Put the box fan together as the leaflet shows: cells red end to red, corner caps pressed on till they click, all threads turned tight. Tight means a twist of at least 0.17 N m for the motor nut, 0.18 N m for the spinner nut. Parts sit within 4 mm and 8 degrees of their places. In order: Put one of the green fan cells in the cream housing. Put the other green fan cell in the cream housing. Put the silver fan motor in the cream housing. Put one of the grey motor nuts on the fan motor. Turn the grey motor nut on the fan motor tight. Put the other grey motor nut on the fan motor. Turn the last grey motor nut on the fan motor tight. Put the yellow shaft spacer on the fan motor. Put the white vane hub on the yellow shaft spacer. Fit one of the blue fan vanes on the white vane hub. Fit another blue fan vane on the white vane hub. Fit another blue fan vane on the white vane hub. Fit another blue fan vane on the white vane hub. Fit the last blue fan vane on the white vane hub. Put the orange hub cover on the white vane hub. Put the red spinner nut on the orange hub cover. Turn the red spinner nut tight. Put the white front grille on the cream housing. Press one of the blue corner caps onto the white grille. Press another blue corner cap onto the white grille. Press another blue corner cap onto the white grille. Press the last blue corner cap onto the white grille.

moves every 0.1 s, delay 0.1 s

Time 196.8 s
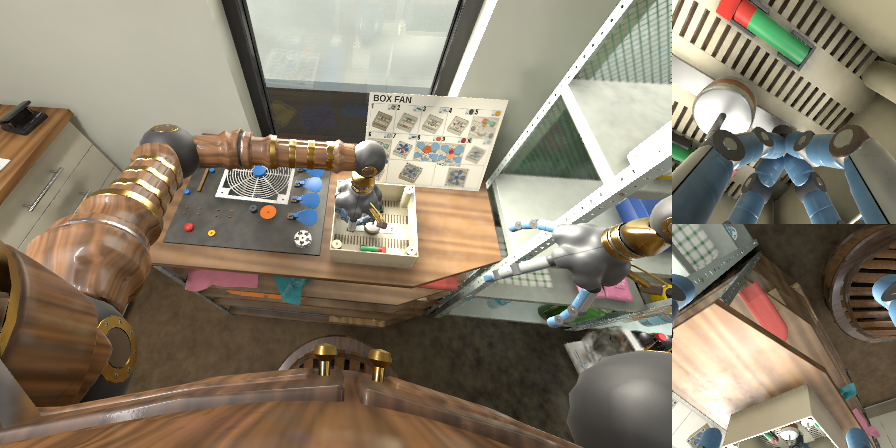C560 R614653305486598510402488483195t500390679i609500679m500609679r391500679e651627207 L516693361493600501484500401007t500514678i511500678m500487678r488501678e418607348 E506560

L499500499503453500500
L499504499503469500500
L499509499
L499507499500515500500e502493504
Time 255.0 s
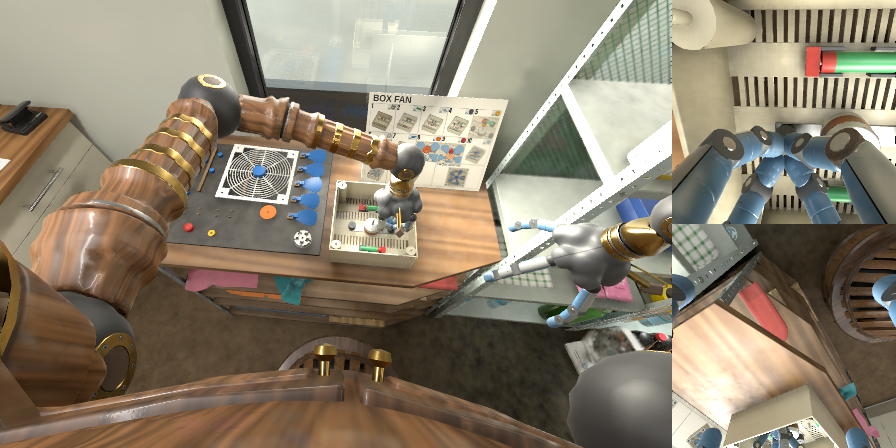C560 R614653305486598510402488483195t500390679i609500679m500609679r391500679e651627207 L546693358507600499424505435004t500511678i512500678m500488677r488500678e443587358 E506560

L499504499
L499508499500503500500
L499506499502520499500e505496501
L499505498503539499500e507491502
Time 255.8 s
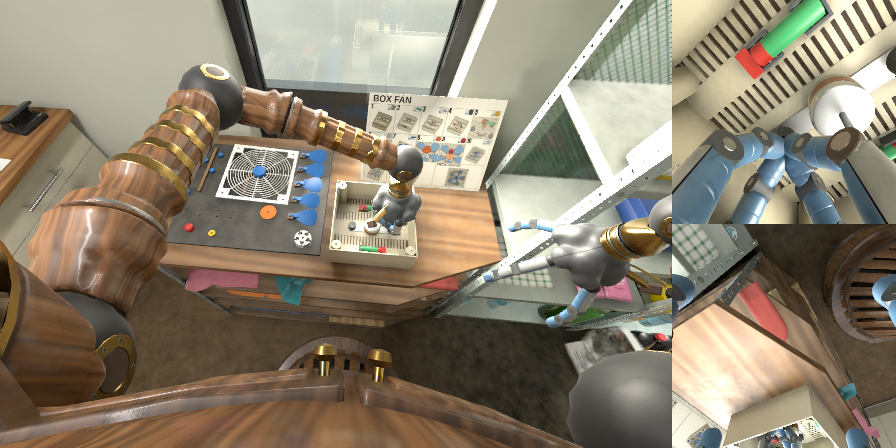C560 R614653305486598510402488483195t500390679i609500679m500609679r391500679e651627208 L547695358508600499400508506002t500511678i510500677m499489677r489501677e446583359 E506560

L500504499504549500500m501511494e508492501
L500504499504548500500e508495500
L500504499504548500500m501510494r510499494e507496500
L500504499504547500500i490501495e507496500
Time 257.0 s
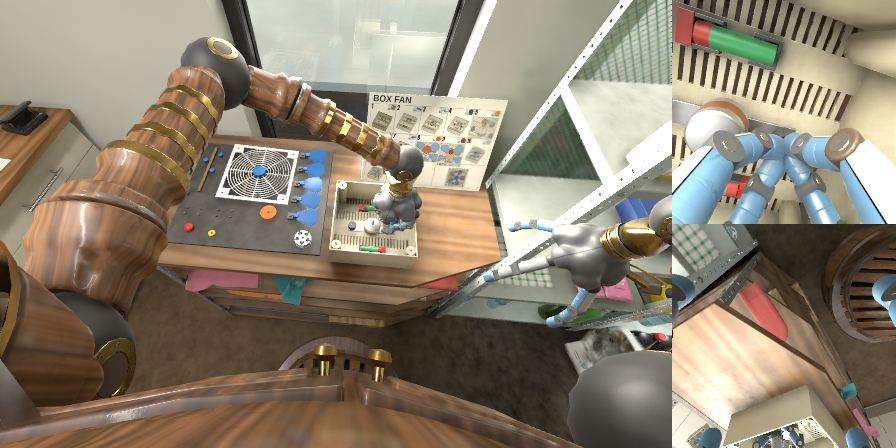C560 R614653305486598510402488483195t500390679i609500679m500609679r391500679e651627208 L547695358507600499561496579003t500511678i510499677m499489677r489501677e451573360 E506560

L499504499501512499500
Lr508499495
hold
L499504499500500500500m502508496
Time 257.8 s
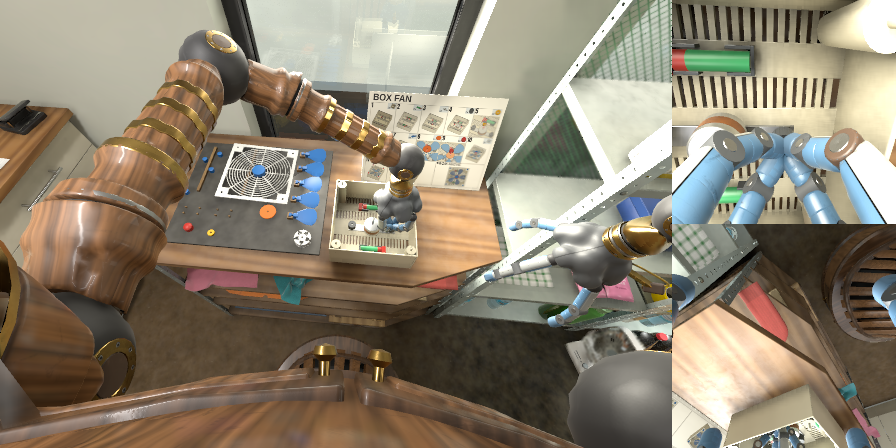C560 R614652305486598510402488483195t500390679i609500679m500609679r391500679e651627208 L546693358507600500572496570003t500511678i510500678m499489677r489500677e451571360 E506560

L498499499497455500500t500494497e486534496
L498500499497453500500t500501500i501501501m501500501r500500501
L500500499497453500500t500499499i498501499m501501499r501500499e497512498
L501499499497453500500t500500501i501501501m501500501r500500501
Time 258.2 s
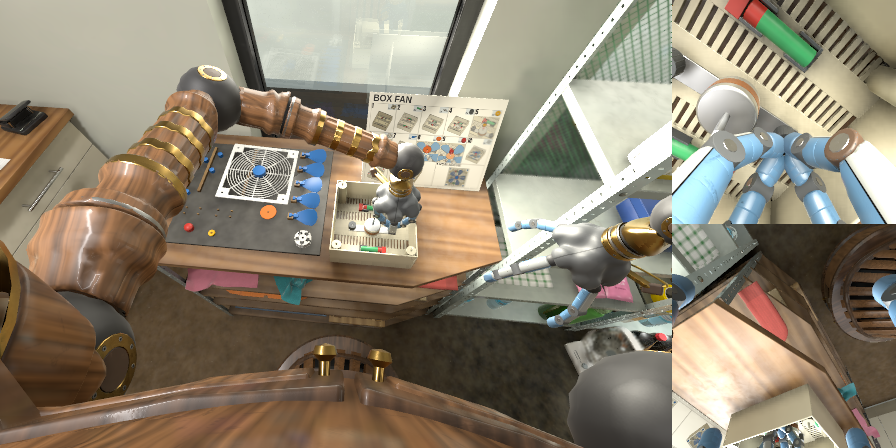C560 R614653305486599510402488483195t500390679i609500679m500609679r391500679e651627207 L547693358507600499512500599005t500512679i512500679m499487679r488500678e445584359 E506560

L499500498497453500500t500499500
L499500499497454500500e497513497
L498499499497454500500
L499499499497454500500e499512497
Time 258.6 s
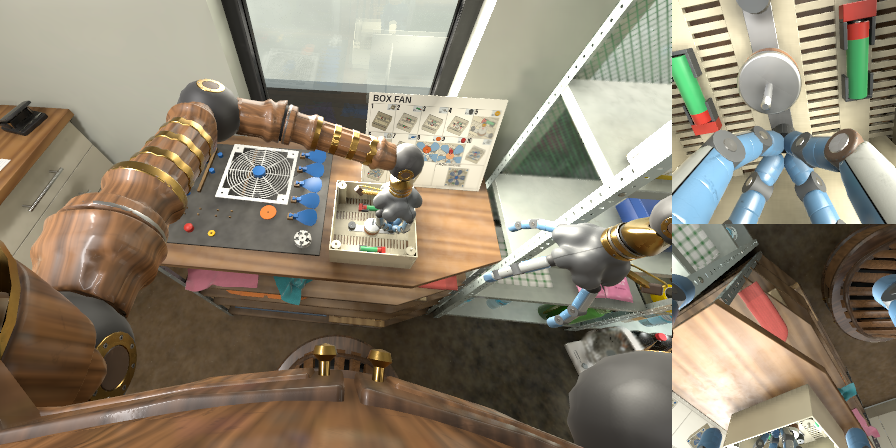C560 R614653305486598510402488483195t500390679i609500679m500609679r391500679e651627207 L546693358507600499443505582006t500513679i513500680m500487680r487500679e442589357 E506560

L499500499497461500500
L499500499499480500500
Li499500499
hold
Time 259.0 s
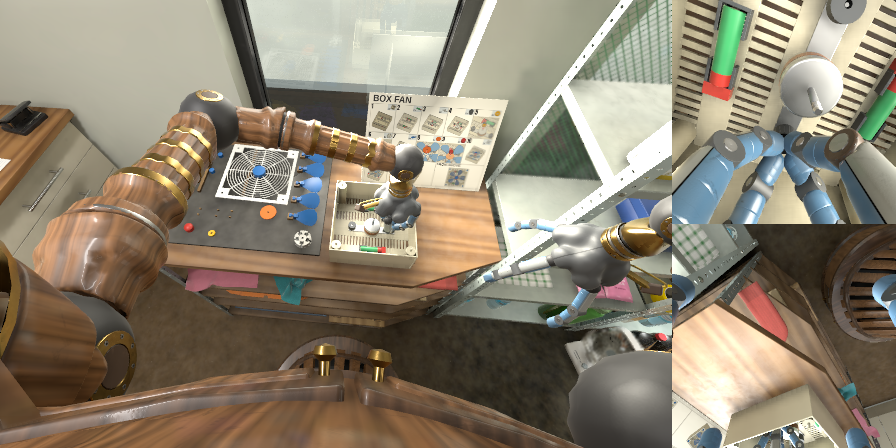C560 R614653305486598510402488483195t500390679i609500679m500609679r391500679e651627207 L546693358507600500413507548006t500513679i513500680m500487680r487500679e441594356 E506560

L499499499500498500500
L499499499499489500500
L499499499498478500500
L499499499497466500500e499511497
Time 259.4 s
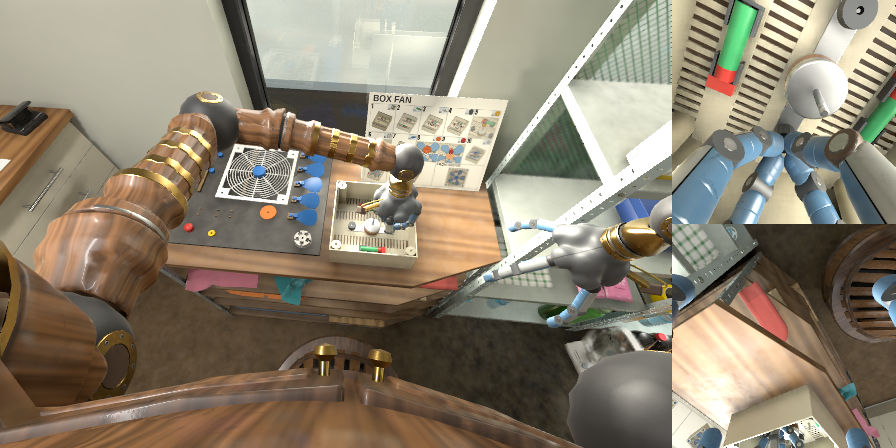C560 R614653305486598510402488483195t500390679i609500679m500609679r391500679e651627207 L546693358507600500407507537006t500513679i513500679m500487680r487500679e441595356 E506560

L499499499497457500500
L499500499497453500500e499515495
L499500499497452500500
L499499499497452500500e498518493
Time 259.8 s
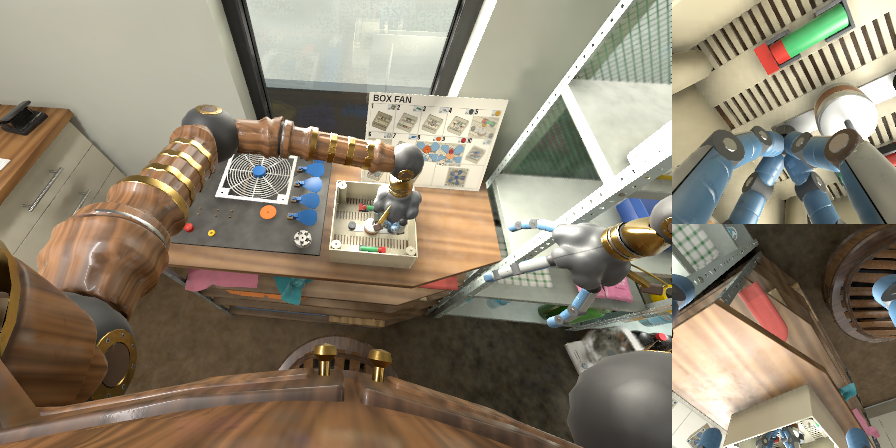C560 R614653305486599510402488483195t500390679i609500679m500609679r391500679e651627207 L546693358507600500404507471006t500513679i513500679m500487680r487500679e439600354 E506560

L499500499496452501500
L499499499496451500500e500517493
L499500499497451500500
L498501500498458500500
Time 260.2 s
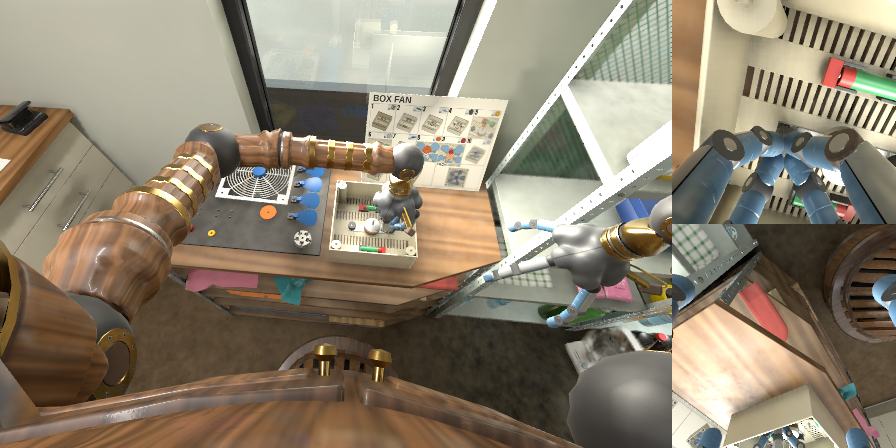C560 R614653305486598510402488483195t500390679i609500679m500609679r391500679e651627207 L546693358507600499451503413006t500513679i513500679m500487680r487500679e438609351 E506560

L499506499499477500500
L499509499500500500500e504502499
L500507499502525500500e504490505
L500507498503543500500e504484508
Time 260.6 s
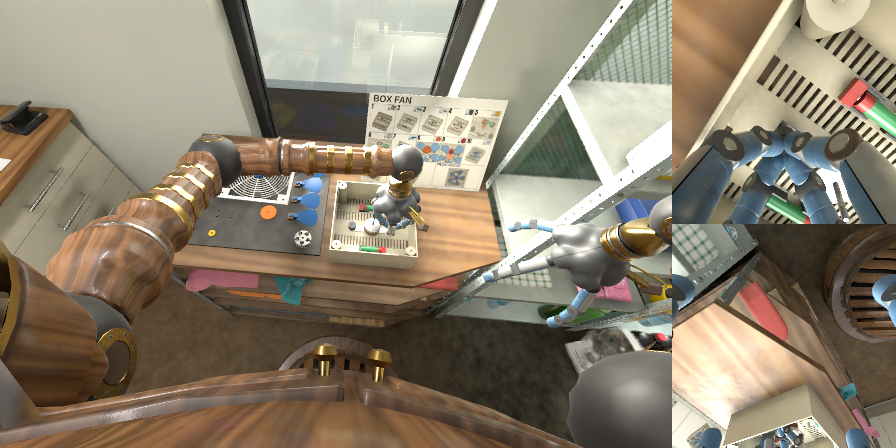C560 R614653305486599510402488483195t500390679i609500679m500609679r391500679e651628208 L546695358507600500470502405006t500513679i513500679m500488679r489501678e438614349 E506560

L500507498503549500500m500501500r500498501e504483508
L500506498503550500500r499498501e504484507
L500506498503550499500e504485506
L499506498503550499500r499497501e505485506
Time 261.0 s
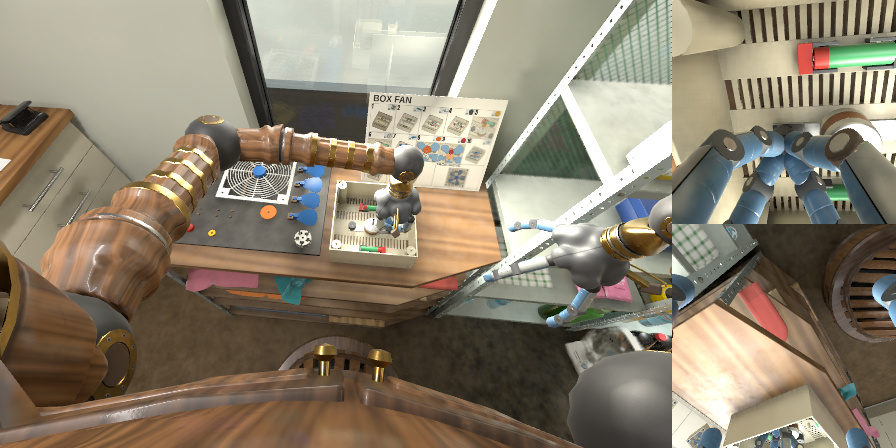C560 R615653305486598510402488483195t500390679i609500679m500609679r391500679e651627208 L547694359507600500414506449006t500513679i512500679m500488679r489501678e439605353 E506560

L499506498503550500500i499500500e506486505
L499506498503549500500e507488504
L499506498503548500500e506488504
L499506498503548500500e507488504
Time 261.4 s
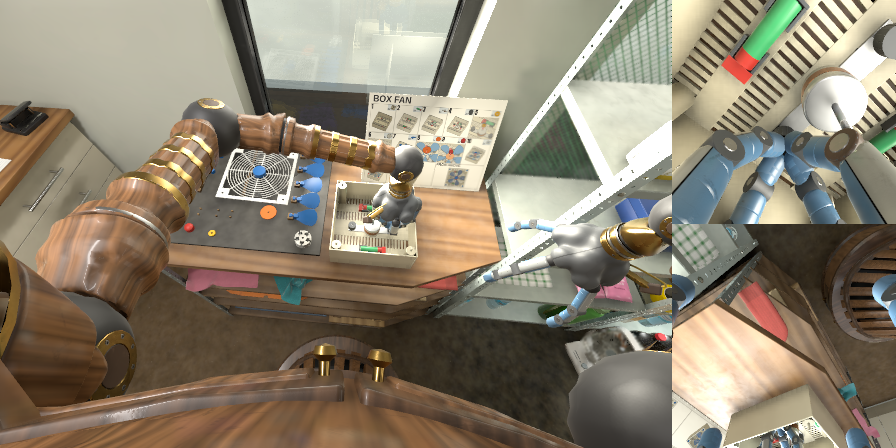C560 R615653305486598510402488483195t500390679i609500679m500609679r391500679e651627208 L547695358507600500403507522006t500513679i512500678m499488679r488501679e441597356 E506560

L499506499503548500500i500500501m501501499r500497501e506489503
L499506499503547500500e505491502
L499506499503547499500r500496500e505491502
L499506499503548499500r500497500e505491502
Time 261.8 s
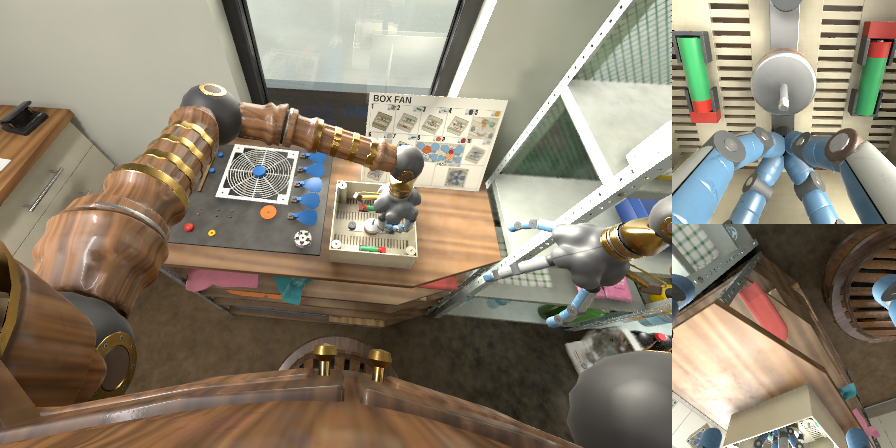C560 R614653305486598510402488483195t500390679i609500679m500609679r391500679e651627208 L547695358507600500441504581006t500513679i511500678m500487679r488500679e443591357 E506560

L499506499504548500500e507491502
L499506499504548500500r500499500e507491502
L499506499503548499500i502500502r501500500e506491502
L499506499503548499500e506494501
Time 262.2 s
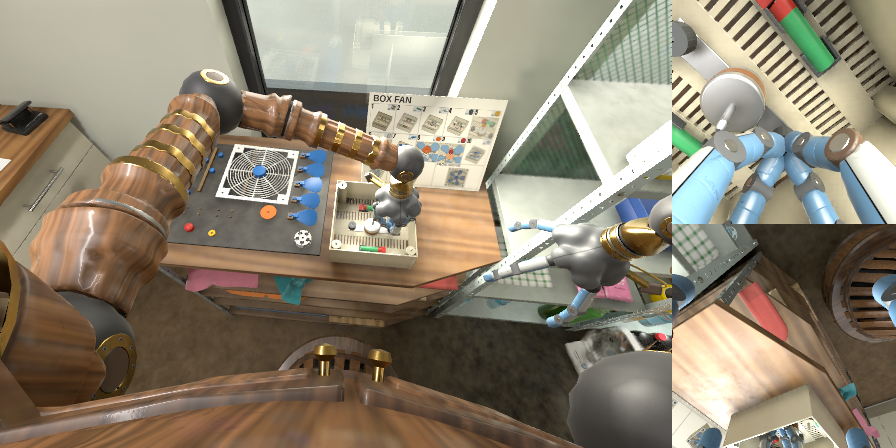C560 R614653305486598510402488483195t500390679i609500679m500609679r391500679e651627208 L547694358507600500511500599006t500513679i511500678m499487679r488500680e445585359 E506560

L498506499503547500500r501500499e507494501
L498506500504546500500m502502500e506493501
L499502500503532499500i503500502
L499497500501511499500m503502500
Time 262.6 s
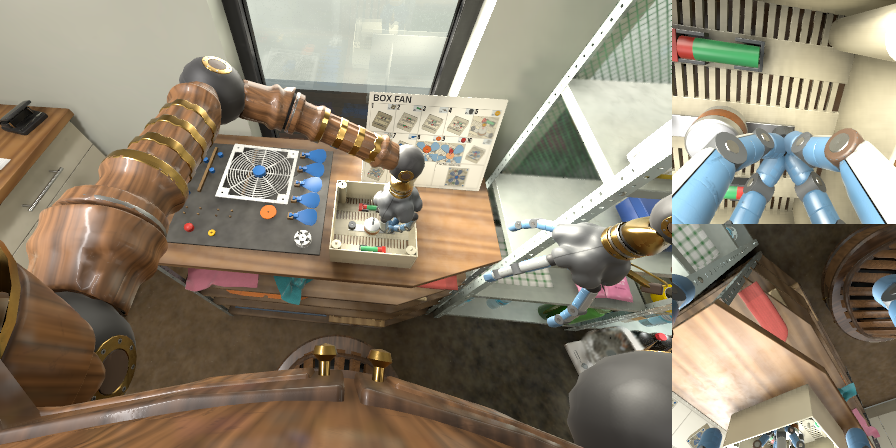C560 R614653305486598510402488483195t500390679i609500679m500609679r391500679e651627208 L547694358507600500571496570006t500513679i510500679m499488679r487500679e447580360 E506560

L498496500499486500500i503501501
L498497500498465500500i501500499m501502499e497505499
L499498499497456499500i499500499m500501500
L499499498497454500500m499501499e497510498
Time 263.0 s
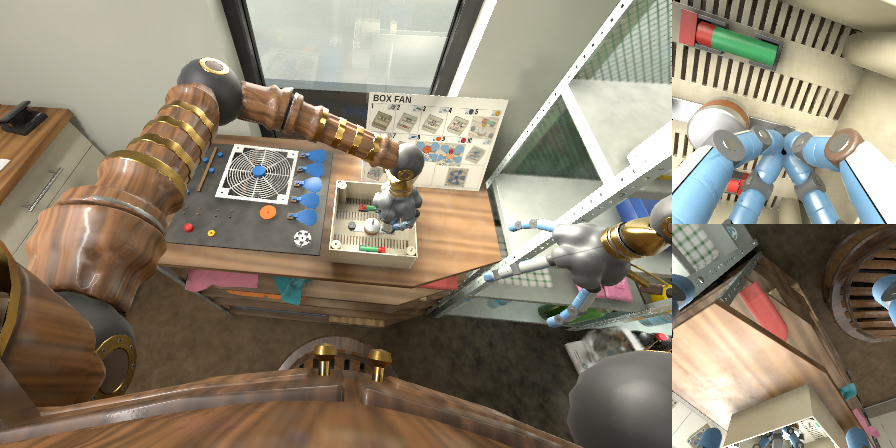C560 R614653305486599510402488483195t500390679i609500679m500609679r391500679e651627207 L546693358507600500546497589006t500513679i514500680m501488680r487500679e446581359 E506560

L499500498497454500500
L500499499497453500500e499508499
L499500499496453500500
L499499500497454500500
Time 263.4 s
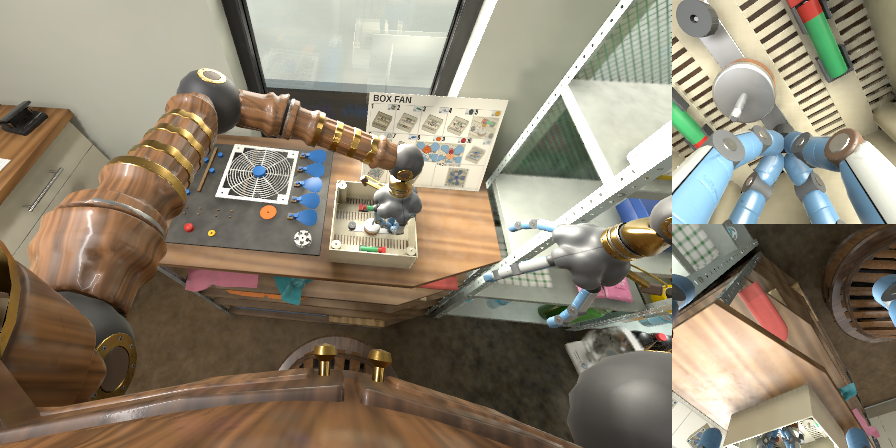C560 R614653305486598510402488483195t500390679i609500679m500609679r391500679e651627207 L547693358507600500475502597006t500513679i513500680m500487679r487500679e444585358 E506560

L499499499497454501500e499512497
L498500498496454501500
L499500499497454500500e498512497
L499500500497453500500
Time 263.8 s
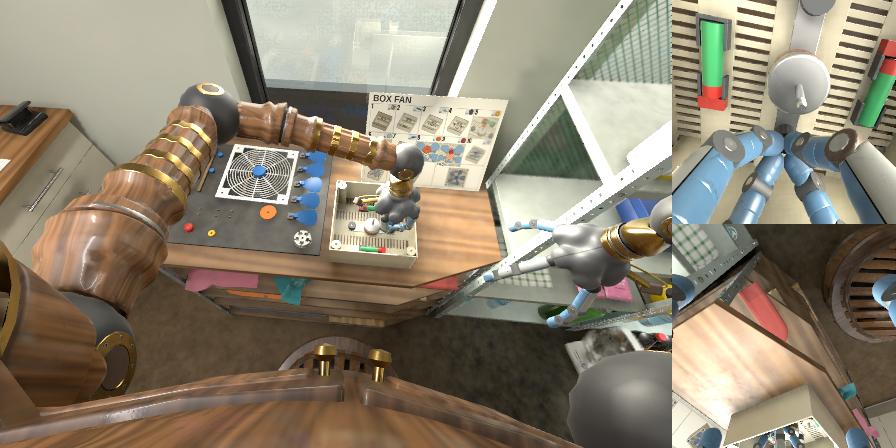C560 R614653305486598510402488483195t500390679i609500679m500609679r391500679e651627207 L546693358507600499417506556006t500513679i513500680m500487679r487500679e442591357 E506560

L500499499497453500500e498514496
L499499499497454500500
L499500499497454500500e498515495
L499500499497454500500
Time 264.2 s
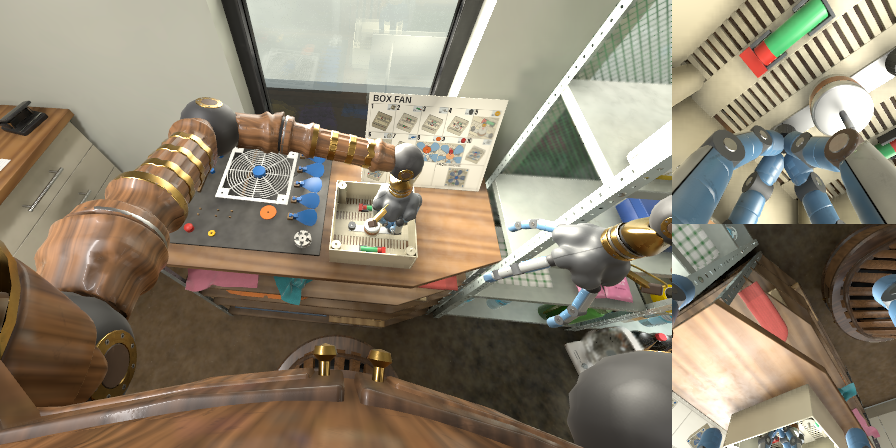C560 R614653305486598510402488483195t500390679i609500679m500609679r391500679e651627207 L546693358507600499401507486006t500513679i513500680m500487679r487500679e440597355 E506560

L499499499497453500500e499515495
L499499499497452500500
L499500499497452500500e500518493
L499500499496452500500
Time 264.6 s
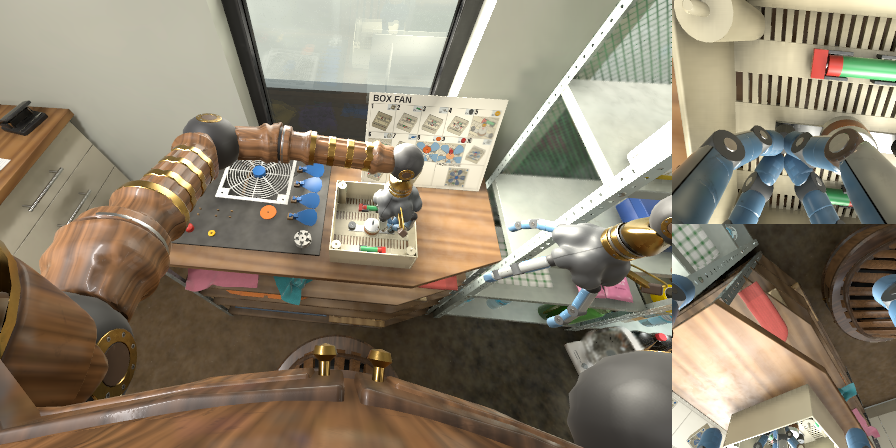C560 R614653305486598510402488483195t500390679i609500679m500609679r391500679e651627207 L546693358507600500436504423006t500513679i513500680m500487679r487500679e439604353 E506560

L499499499497459500500e500514494
L499500499499478500500
hold
hold
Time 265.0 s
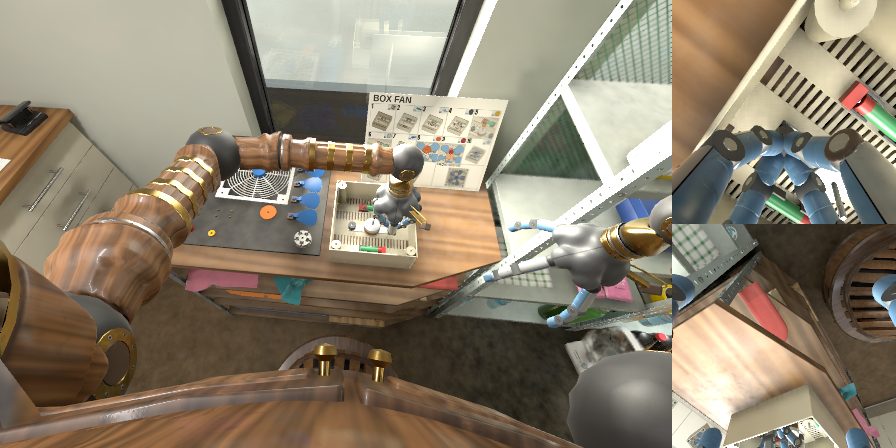C560 R614653305486598510402488483195t500390679i609500679m500609679r391500679e651627207 L546693358507600500479501402006t500513679i513500680m500487679r487500679e438610350 E506560

L499505499
L499509499500504500500
L499507499501521500500
L499507499503540500500e504487506
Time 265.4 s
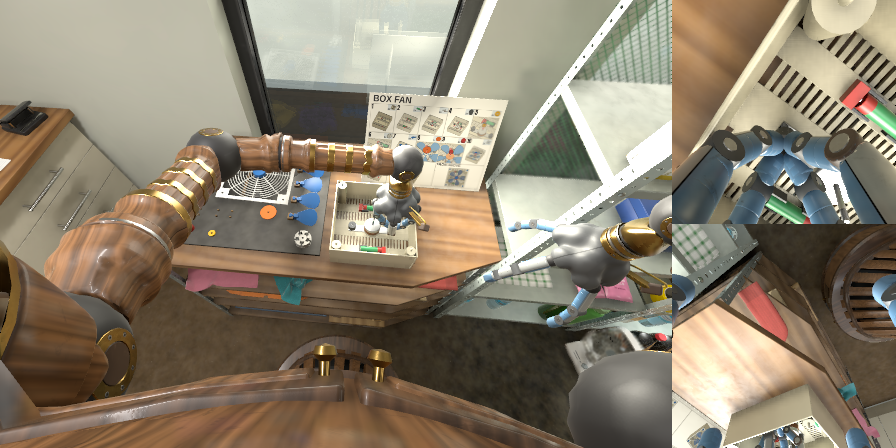C560 R614653305486599510402488483195t500390679i609500679m500609679r391500679e651627208 L547695358507600500472502404005t500513679i513500680m500488679r488500678e438611350 E506560

L499507499503548500500i498500499e505484507
L499507499503550500500r500499501e505483507
L499506499504549500500i498501499e505485506
L498506499504548500500r499498501e505487505
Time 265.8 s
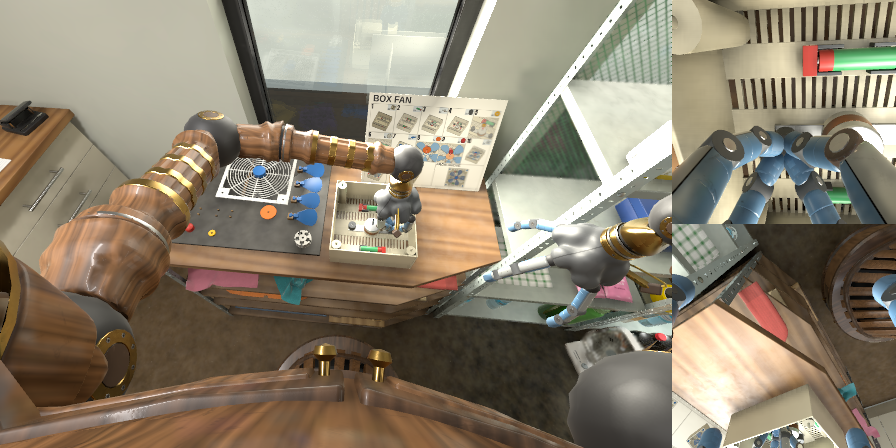C560 R614653305486598510402488483195t500390679i609500679m500609679r391500679e651627208 L547695358507600499416506447006t500513679i513499679m500488679r489501678e440603354 E506560

L498507499503548500500r499498501e506488504
L498507499503547500500i498501499r499498501e506487504
L498506499503547500500e506490503
L499506499503547500500r499497502e506490503
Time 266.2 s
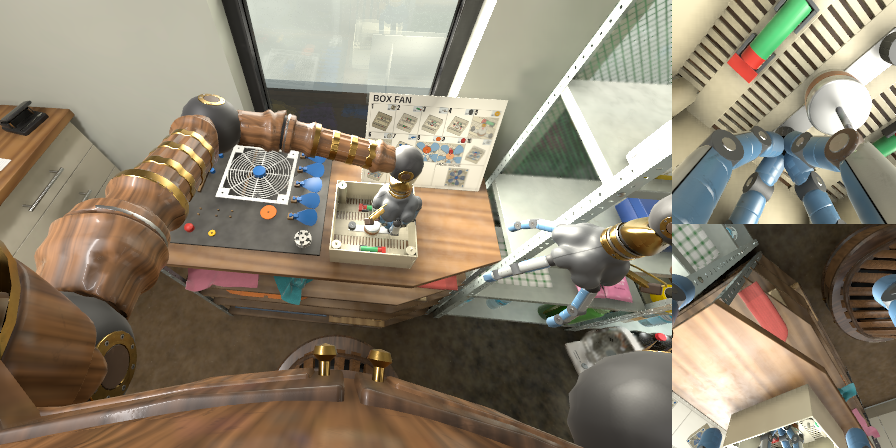C560 R614653305486598510402488483195t500390679i609500679m500609679r391500679e651627208 L547695358507600499402507516006t500513679i512499679m499487679r488501678e441596356 E506560

L499506499504547499500i498502500e507489503
L499506499504548499500r499497501e505491502
L499506499503548500500e507492502
L499507500503547500500e507491502
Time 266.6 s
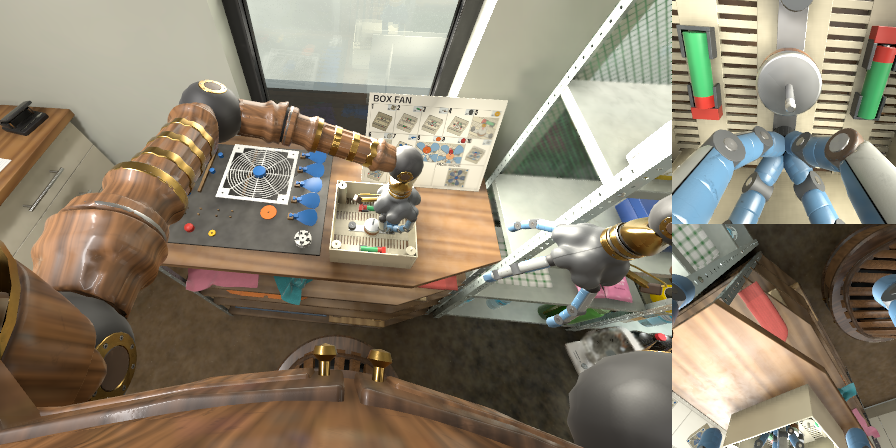C560 R615653305486598510402488483195t500390679i609500679m500609679r391500679e651627208 L547695358507600500438505578007t500513679i511500678m500487679r488500679e443590358 E506560

L499506500503547499500e506491502
L499506499503547499500e506494501
L499506499503547500500e506494501
L499506499504548499500i500501501e507494501
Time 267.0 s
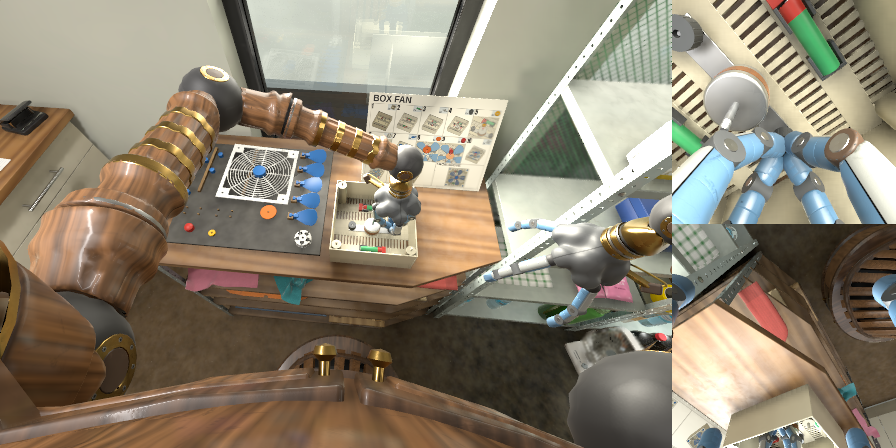C560 R615653305486598510402488483195t500390679i609500679m500609679r391500679e651627208 L547695358507600499505500600007t500513679i511500678m500486680r488499679e445584359 E506560

L499506499504548499500e506493501
L499506498503547500500r499499500e510488501
L499503498502536500500i501502501e509489501
L499498499501517500500
